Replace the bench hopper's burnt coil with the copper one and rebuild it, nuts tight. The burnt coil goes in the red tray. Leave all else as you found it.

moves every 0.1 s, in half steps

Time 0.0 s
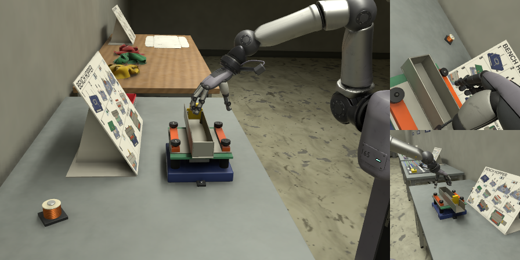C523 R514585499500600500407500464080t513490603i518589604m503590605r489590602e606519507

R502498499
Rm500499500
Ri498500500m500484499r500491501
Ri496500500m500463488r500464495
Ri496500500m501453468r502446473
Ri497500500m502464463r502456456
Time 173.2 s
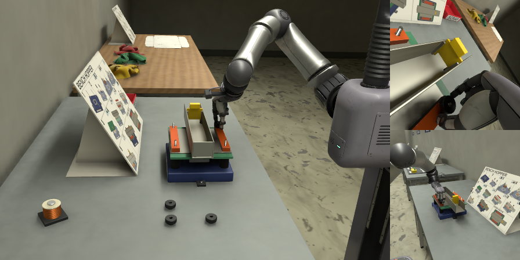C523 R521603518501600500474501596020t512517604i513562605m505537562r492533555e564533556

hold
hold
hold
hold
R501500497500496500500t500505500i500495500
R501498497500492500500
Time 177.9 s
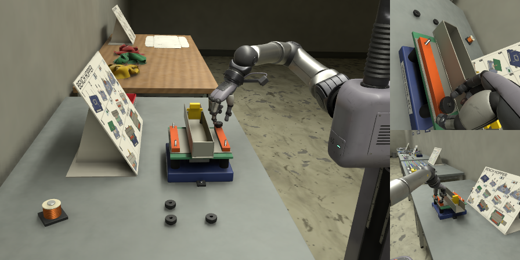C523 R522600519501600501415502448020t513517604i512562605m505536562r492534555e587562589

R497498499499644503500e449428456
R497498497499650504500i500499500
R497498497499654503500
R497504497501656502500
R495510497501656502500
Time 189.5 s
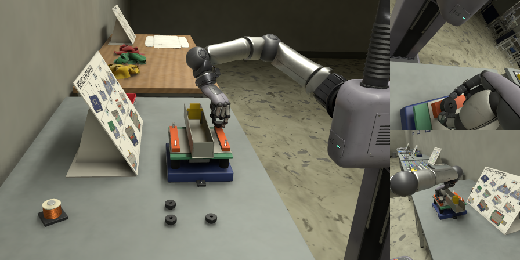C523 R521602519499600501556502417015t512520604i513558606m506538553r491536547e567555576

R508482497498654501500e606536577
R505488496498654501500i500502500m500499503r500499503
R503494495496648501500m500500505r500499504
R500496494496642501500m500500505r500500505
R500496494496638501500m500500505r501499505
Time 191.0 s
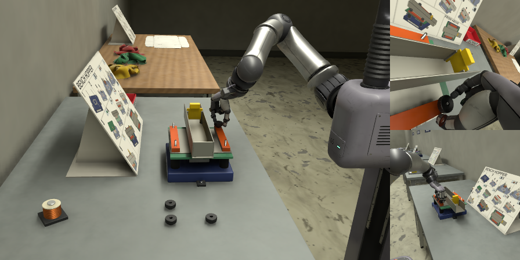C523 R521602519501600499450501587019t512517604i512561605m506536561r491534555e567536562

R499508496503590501500
hold
hold
hold
hold
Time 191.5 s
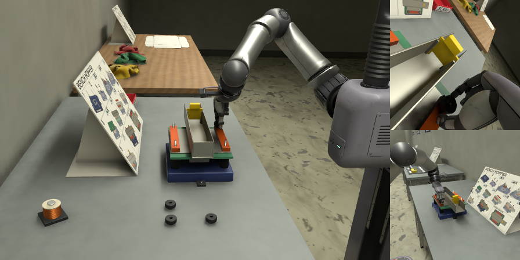C523 R521603518500600500487500599019t512517604i512561605m506536562r491534555e563532553

R499498498500498500500t500502500i500499500
R499498498500494500500t500504500i500497500
R502498499500488500500
R504498499500474500500t500504500i500497500
R504498501500436500500t500504500i500497500
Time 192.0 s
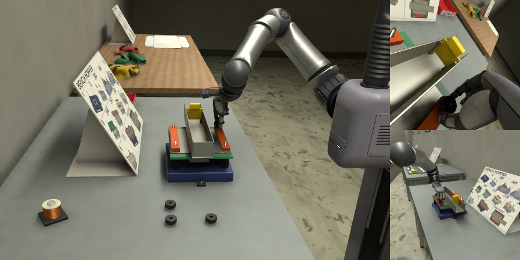C523 R521603518501600500477500597014t512521604i512558605m506536562r491534555e564532554

R504498501500394500500i500497500e547516577
R503500503500362500500t500498500i500497500
R501498502498350501500t501509498i502492498
R500498500499346503500t503530488i505473489m500500498r500500498e580594632
R499498498499346503500t506545474i508461475m500500497
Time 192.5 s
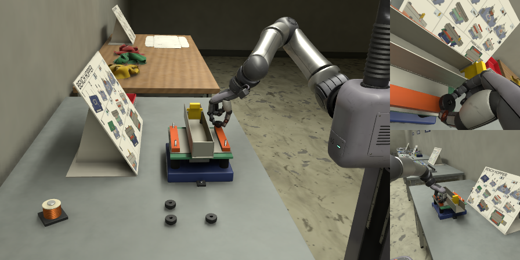C523 R521603519501600499406502535008t513525604i513555604m506536561r491534554e576541574

R499498496501348502500t507544471i509459471r500500498
R496498495501354502500t507541475i509460474m500500497r500500498
R496498493501358502500t507536480i508463479m500500497r500500498e535602549
R496498493499362503500t506532484i507466482r500500498
R498498494499364503500t506527488i506471487m500500497r500500498
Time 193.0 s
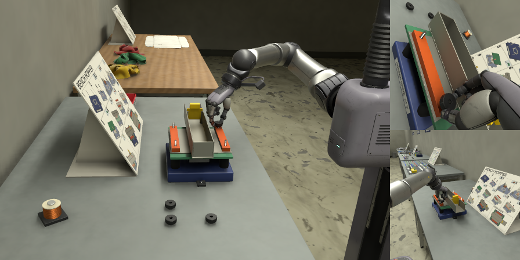C523 R520603519501600501423501437007t511526604i513555604m506536557r491534551e587563589

R500498494498364501500t505522491i504477491r500500498
R500498494498362501500t504516494i503482494m500500497r500501498
R501498491497356499500t503513496i503485496r500501498
R503498491497350499500t502512497i502485496m500501498r500501498
R503498491497346499500t502515495i503481494
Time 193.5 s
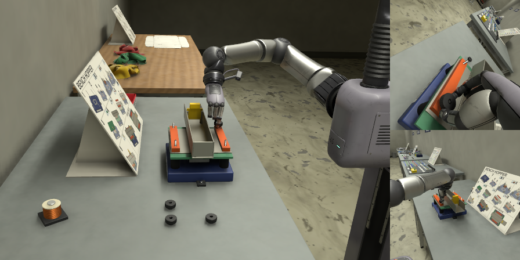C523 R519603519500600501513501401009t513525604i512556605m506537553r491535548e576559584

R506498492497344499500t502516495r500501499
R508498497500342500500r500501499
R511498501500358500500t503518494i504480493
R509498501499402498500
hold
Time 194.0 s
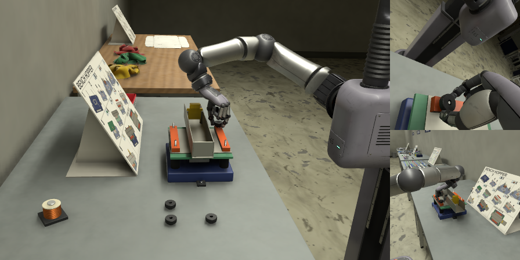C523 R520603518500600499588500453009t511525604i514555605m506537553r491536547e559554568

Rt505519493
Rt506520493i502480492
hold
R502498499500500500500t507521493i501479492
Rt508521492
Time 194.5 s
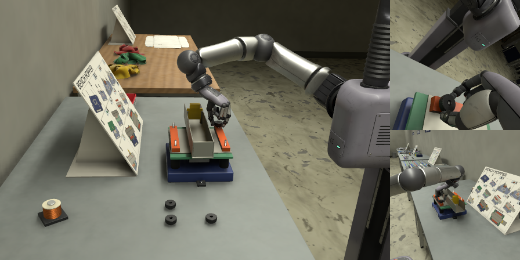C523 R520603517501600498590499457009t510524604i513555605m506537553r491536547e558554567

R503498501
hold
hold
R504498499500500500500
hold
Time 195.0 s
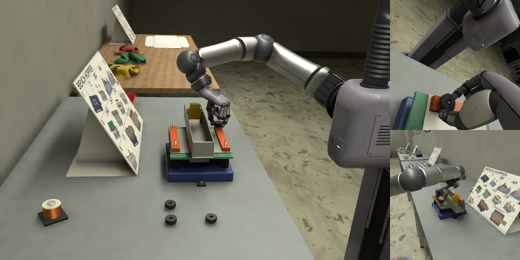C523 R520603517501600498590498457009t513524604i513555605m506537553r491536547e557554567

hold
hold
R505498503505512503500t504519494i503483494
R506498506507530502500t501509498i501492498
R508494506506570500500t500499500i500501500
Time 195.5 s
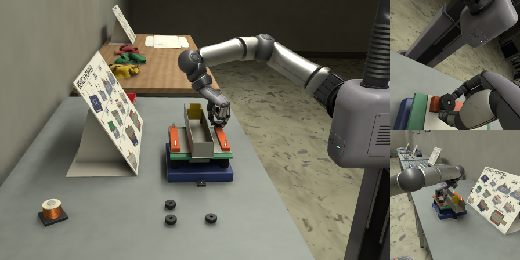C523 R520602518500600499586500449010t512523604i513555605m506537553r491536547e558554568

R508488506504610499500t501499500i500502500
R510482505502640499500t502498500i500503500
R511478503500654500500t502497500i500503500
R510482499500656500500t501495500i500504500m500499503r500499503e608534578
R505488496498654501500t500496500i500504500m500500505r500498505
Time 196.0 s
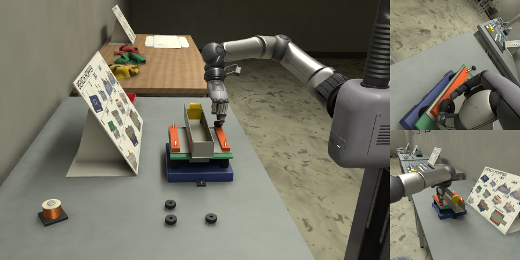C523 R522600519500600502514502401016t513519604i512560605m506537553r491536547e576556583

R503494495498648501500i500502500m499500506r500498506
R500496494496642501500m499500505r500499505
R502496493496636501500m500500505r500500504e538522519
R500498494499634503500m500499503e511512507
R499498496499638503500m500500502e485492494
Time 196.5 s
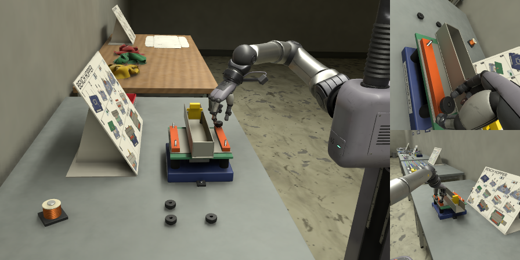C523 R522600519501600501417502444019t513517604i512562605m505536562r491534555e588562589

R497498497499642503500
R497496497499648503500i500499500
R497496499499652503500e432392421
R497498499501654504500
R495506497501654504500
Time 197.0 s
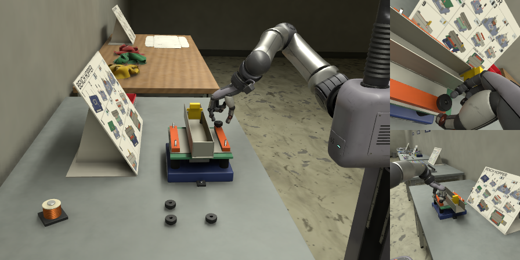C523 R522600519502600500411502546019t513517604i513562605m505536562r491534555e577546578

R494514496503656503500
R492516496503656501500
R494514496503636501500e448456387
R497508497501590502500e473472425
R499502498501544502500
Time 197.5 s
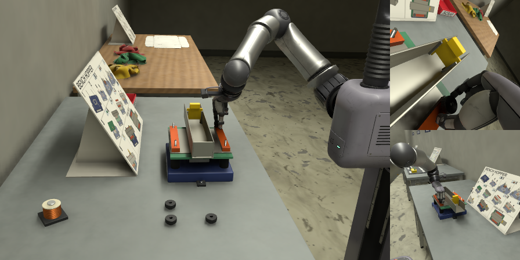C523 R520603518500600500484500599019t513517604i513562605m505536562r491534555e564533554

hold
hold
hold
R501498497500496500500t500502500i500498500
R501498497500492500500t500505500i500495500
R504498499500486500500
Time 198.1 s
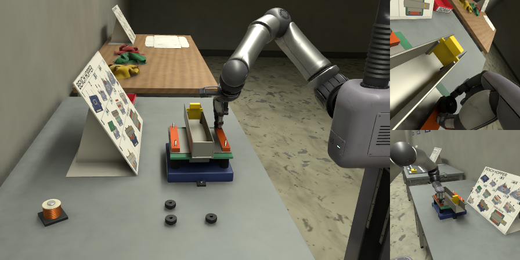C523 R520602518500600500486500599017t513519604i513560605m505536562r491534555e564532553

R504498499500476500500t500504500i500495500
R504500501500436500500t499500500i500499500e525506542
R505500503500394500500t501520494i503480493m500500499r500500499
R503500503500362500500t504537481i507464480m500500497r500500497e561538608
R501498502501350502500t506544473i509459472
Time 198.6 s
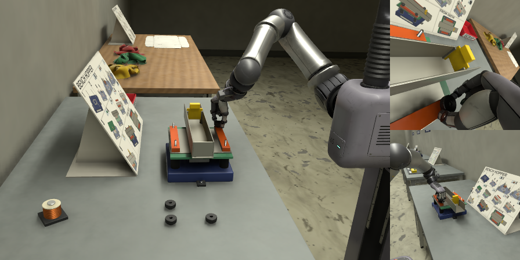C523 R521603519501600500439501579009t513523604i513554604m505536561r491534554e570534563

R497498499499346503500t506542475i508462475m500500497
R497496497501346502500t505540477i508463477m500500497r500500498e579618623
R497496497501350502500t504536480i507465480r500500498
R496498495501354502500t504531485i506469485m500500497r500500498
R496498495501358502500t503525489i505474489r500501498e532602546
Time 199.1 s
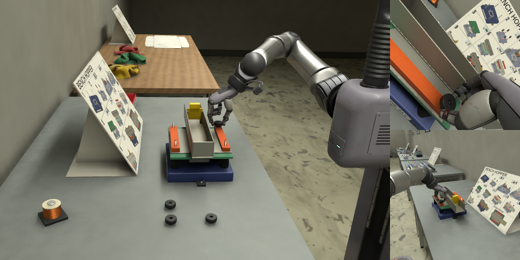C523 R520603519501600500402501482008t513525604i513555605m505537556r491534551e585556586

R498498494499362503500t503520493i504478492m500500498r500501498
R499498496499364503500t502515495i503483494m500500498r500501498
R499498496498364501500t502513496i502486496r500501498
R500498494498362501500t502512497m500501498r500501498
R500498494498356501500t502515496i502483495
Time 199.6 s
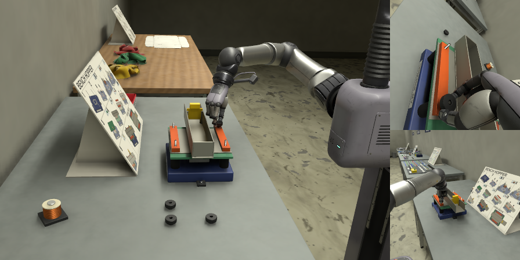C523 R520603519501600501461501408010t513524604i512556605m505537553r491536548e583562588

R500498494498350501500t502520493i504479492
R502498493498346501500t502521492i504477491
R504498492496344501500t502520493
R508498497496344501500t502521492
R508498499497358499500
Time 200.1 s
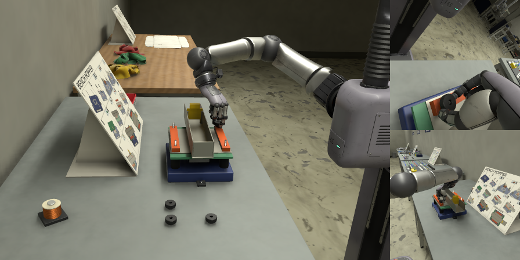C523 R520603518500600501555501417009t513525604i512556605m505538553r491536547e564555574

R507498502499404498500t501518493i503480493
Rt502520493i504479492
R505498503
R505498503501496502500t503520493
Rt504520493
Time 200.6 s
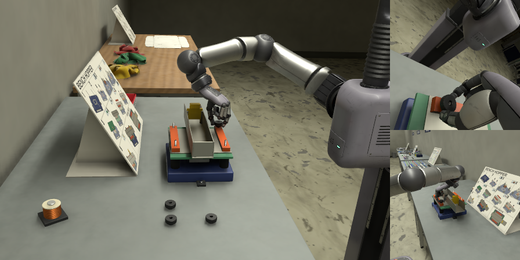C523 R520602518501600499590499456010t511524604i514555605m505538552r491536547e558554567

Rt505521492i503478491
R502498499500500500500t506522492i503477491
hold
hold
Rt509522491i495478490
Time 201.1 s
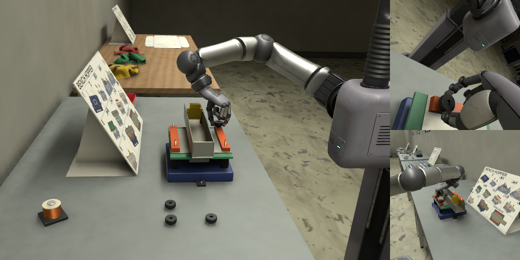C523 R520602517501600499591499458007t508525603i523553605m505538552r491536547e557554567

Rt511522492i494478490
Rt510518494
R503498503503512501500t504507499i499492498
R503498503503526501500t497501499i508499500
R506494504503566501500t496500499i510501500
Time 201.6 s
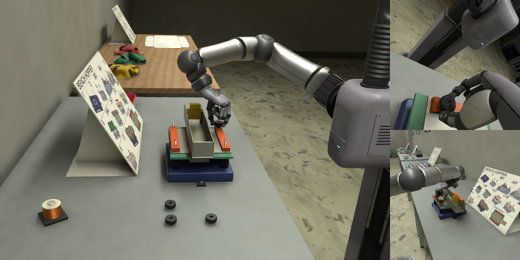C523 R520602518501600499588499453011t510523604i518555606m505538552r491536547e558554567

R508488504503608501500t498499499i505501500
R509482503503640501500t500499500i502502500
R511478501501652502500t502495500i499503500m500499502r500499502
R508482497498656501500t504495500i497502500m500499504r500499503e609534580
R505488496498654501500t504496500i496502500m500500505r500499504e600542566
